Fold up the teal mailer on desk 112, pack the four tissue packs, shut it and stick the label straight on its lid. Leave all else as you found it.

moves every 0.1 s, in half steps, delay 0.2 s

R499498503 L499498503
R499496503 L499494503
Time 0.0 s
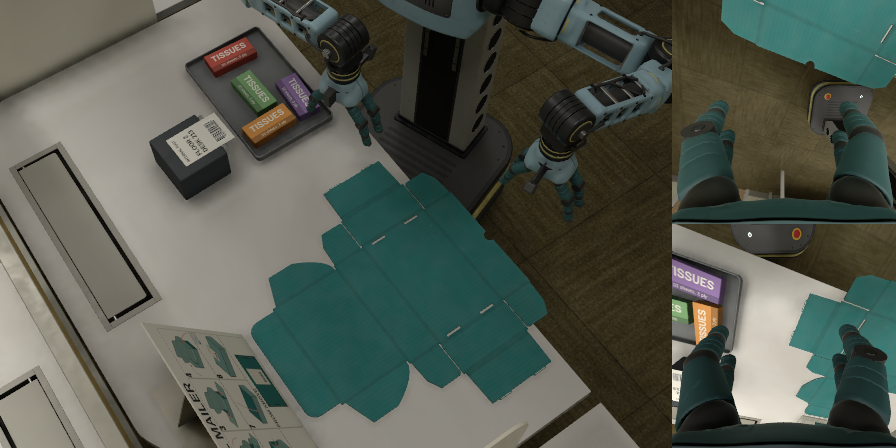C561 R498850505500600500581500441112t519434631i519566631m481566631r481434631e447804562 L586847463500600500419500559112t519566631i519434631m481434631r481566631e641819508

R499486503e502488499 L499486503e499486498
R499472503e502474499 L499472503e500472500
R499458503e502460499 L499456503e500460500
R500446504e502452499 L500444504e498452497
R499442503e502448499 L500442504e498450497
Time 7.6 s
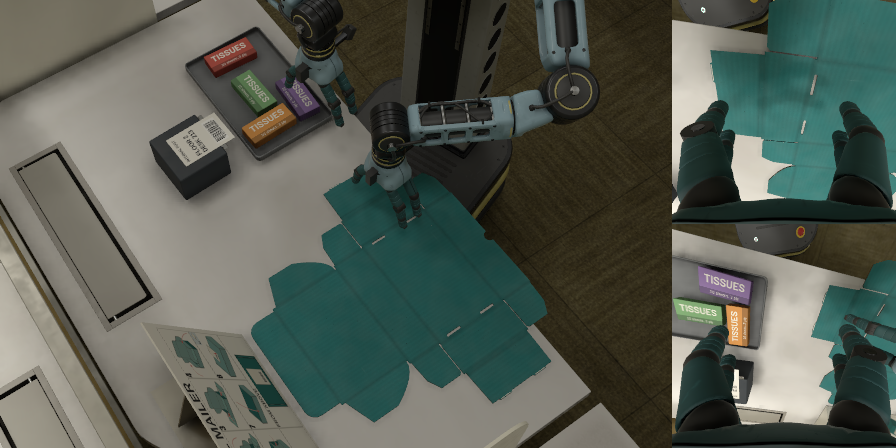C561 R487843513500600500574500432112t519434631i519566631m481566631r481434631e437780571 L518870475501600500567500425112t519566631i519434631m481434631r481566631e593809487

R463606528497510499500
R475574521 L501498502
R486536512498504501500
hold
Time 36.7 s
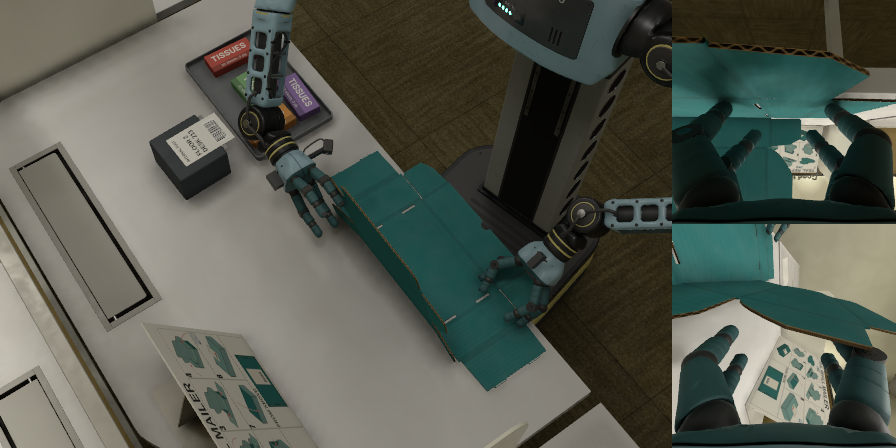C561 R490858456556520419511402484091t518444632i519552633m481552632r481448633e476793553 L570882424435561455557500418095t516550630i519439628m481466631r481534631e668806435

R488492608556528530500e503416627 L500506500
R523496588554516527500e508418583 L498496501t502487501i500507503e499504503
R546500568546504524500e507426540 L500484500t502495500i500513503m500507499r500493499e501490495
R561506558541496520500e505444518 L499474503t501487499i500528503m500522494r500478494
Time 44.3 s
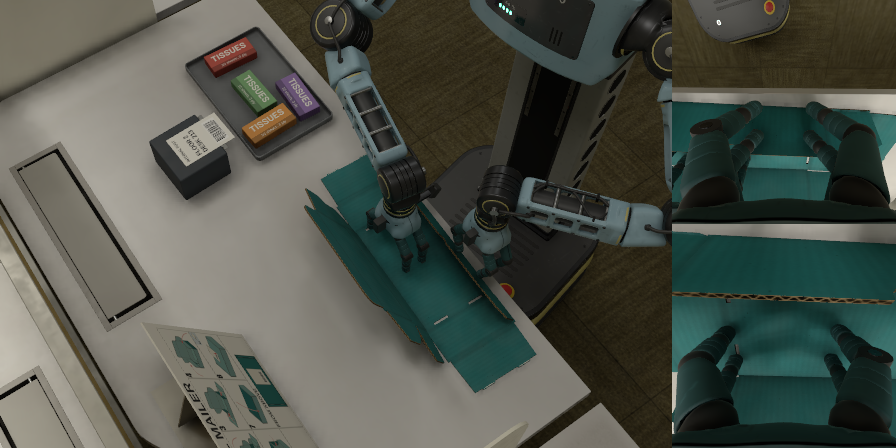C561 R523885457500600500557500418099t518441631i519557631m481556631r481443631e497814528 L560875444496600498557500418045t518530631i519470631m481468631r481531631e636817428

Rt500501500m500499500r500502500 L554518538485500522500m500500499
L557526532488500523500m500503499
Rr500501500 L563526494503502514500m500504498
Ri500500501 L569520444524504502500m500503499
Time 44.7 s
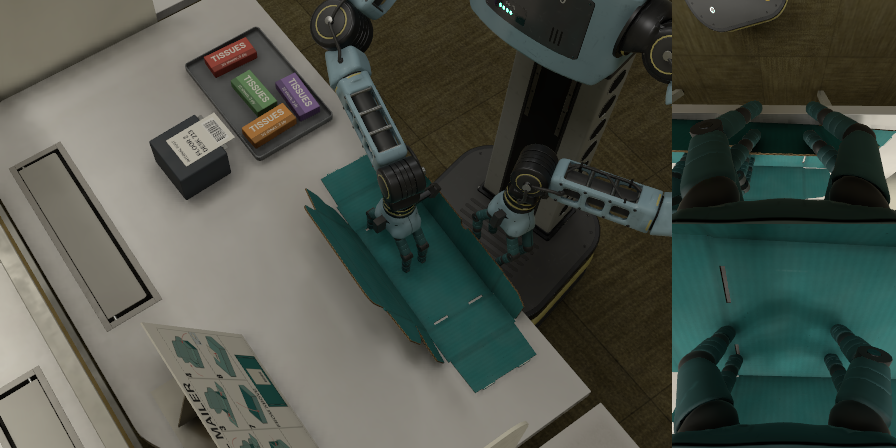C561 R523885457500600500557500418100t518441631i519557631m481556631r481443631e497814528 L571876451483598488557500418045t518530631i519470631m481465632r481531631e649814430

Ri500500501m500500501 L574514407539504496500
Ri500501500 L571508390545504495500m500501500
L571506386545504495500
L566506393542504497500
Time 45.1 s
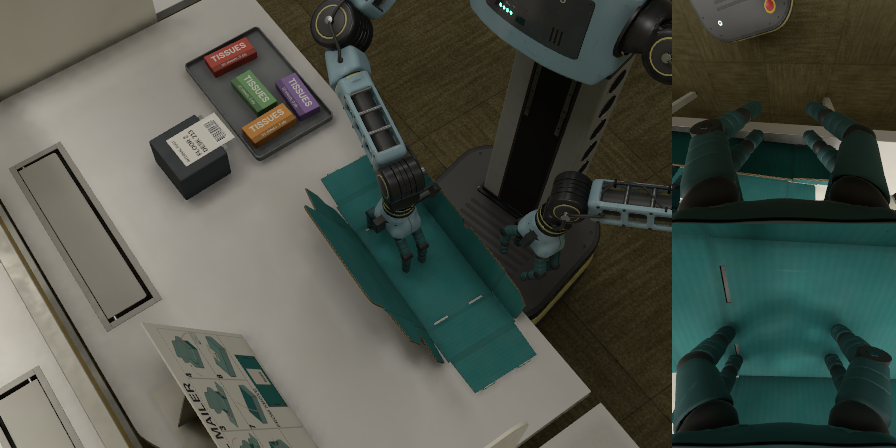C561 R523885457501600500557499418100t518441631i519557632m481556631r481443631e497814528 L583880443480598502555513418045t518530631i519469631m481468631r481531631e663802430

L543504427530502499500
L521500465
Rt500500501 L504500491
hold
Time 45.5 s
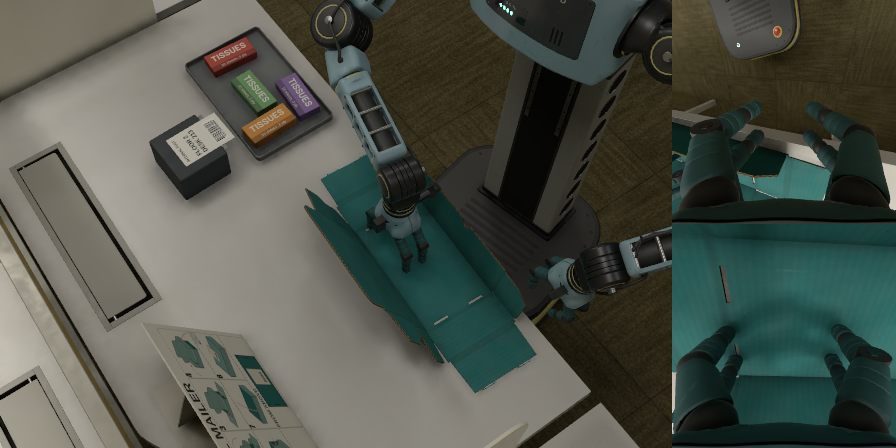C561 R523885457500600499557499418100t518441631i519557631m481556631r481443631e497814528 L593881428482596523554530421045t518531631i519469631m481469631r481531631e668792429

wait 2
Rt500502500i500499500
Rt500503500i500498500m500499500r500503501 L497500502
hold
Rr500502501 L497500502
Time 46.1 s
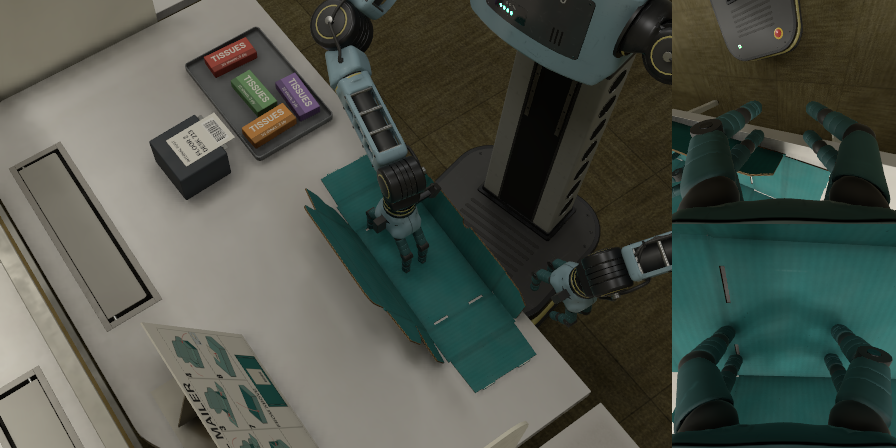C561 R523885457500600500557499418100t518441631i519557631m481556631r481442631e497814528 L594881426482595525554531422045t518531631i519469631m481469631r481531631e668792429

Rt500502501i500498501m500500501
Ri500499501r500501501
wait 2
L480502472502504499500
Rm500501500 L460502447501508497500
L434500429501508497500
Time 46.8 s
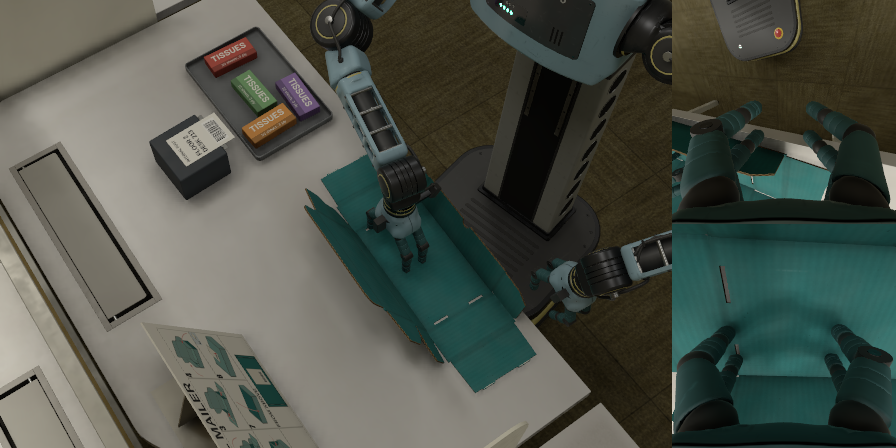C561 R523885457500600499557500418100t518441631i519557631m481556631r481443631e497814528 L593880427482595525554531422045t518531631i519469631m481469631r481531631e668792429

L415500436
Rt500501500 L396500458e413548476
L384500483497500499500
L378500500495500499500
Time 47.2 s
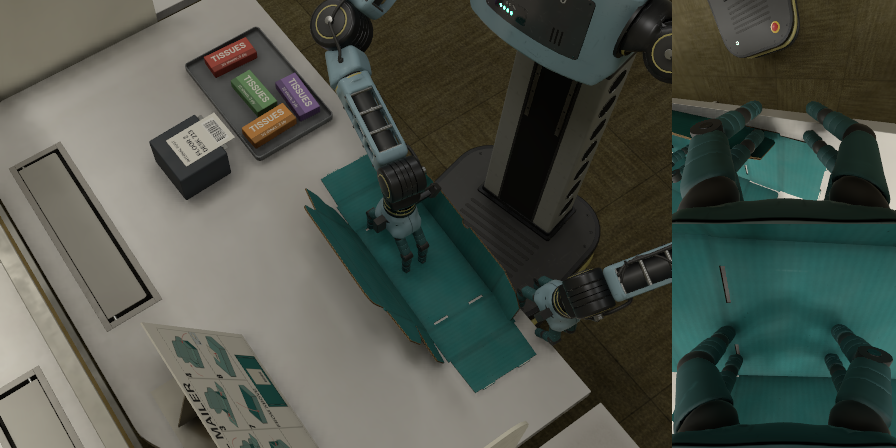C561 R523885457500600499557500418100t518441631i519558631m481556631r481443631e497814528 L584881417484595527551531420045t518531631i519469631m481469631r481531631e659800426

L381502513490500494500
L402504535481498490500
L431506560472498484500
L467510583466500480500i500499500
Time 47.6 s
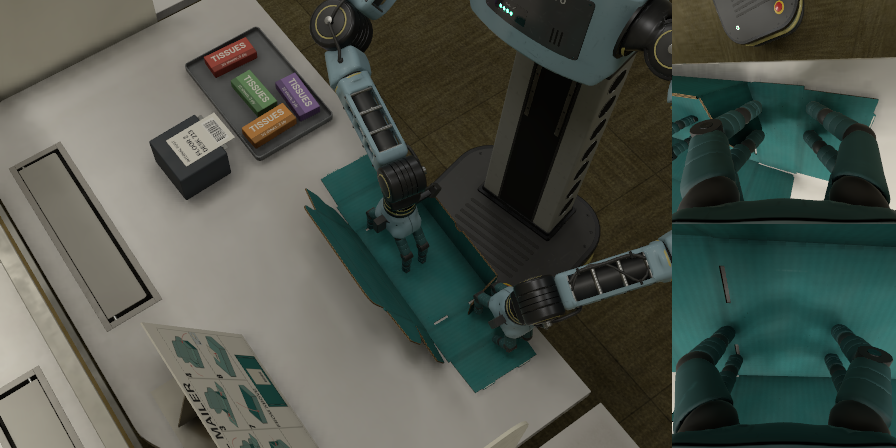C561 R523885457500600499557499418100t518441631i519557631m481556631r481442631e497814528 L564881415486596525551529419045t518531631i519469631m481469631r481531631e642808423

L492510587465500479500
L504508564476500486500
L505504529
L499500478509500504500i500498500
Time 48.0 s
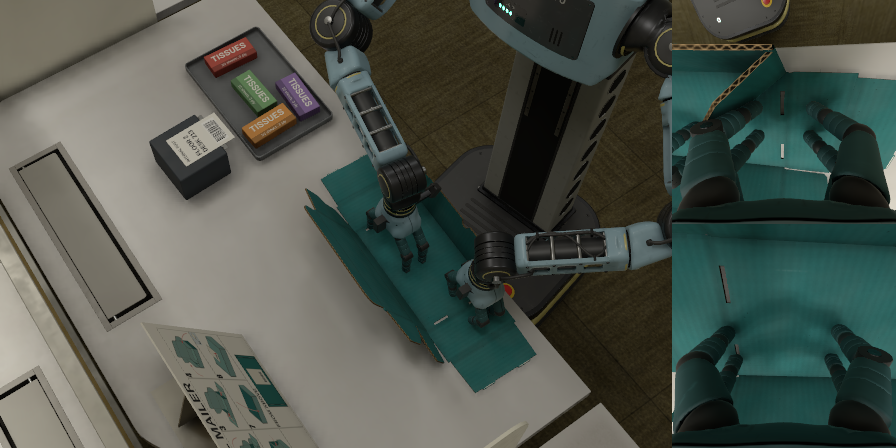C561 R523885457500600499557499418100t518441631i519557631m481556631r481442631e497814528 L556882426496600507553508416044t518531631i519470631m481469631r481531631e633811424

L496494436524500514500
L512492412532500521500
L531488409533500522500
L532478410527500524500i500501500
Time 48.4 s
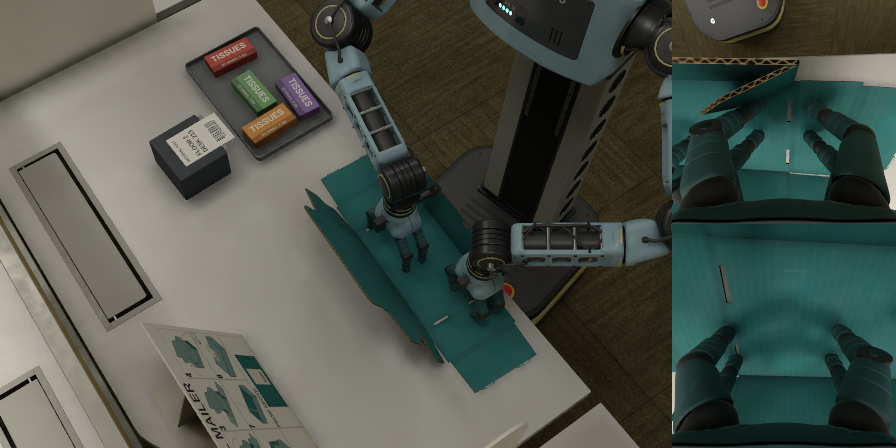C561 R523885457500600499557499418100t518441631i519558631m481556631r481443631e497814528 L557882426496600508553509416046t518531631i519469631m481469631r481531631e633811424

L518464411520500523500
L492452410513500523500
L469448409506500522500
L447454408500500521500
